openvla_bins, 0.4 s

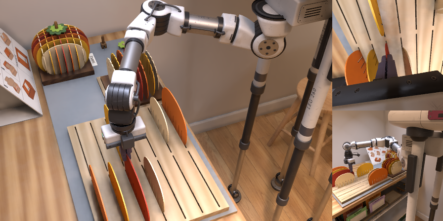R -114 128 1154, -1 72 69, 93 -25 27, 2. Base. Camera 1016, 1 -72 -69

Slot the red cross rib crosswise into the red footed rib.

128 92 96 128 127 127 0 128 128 128
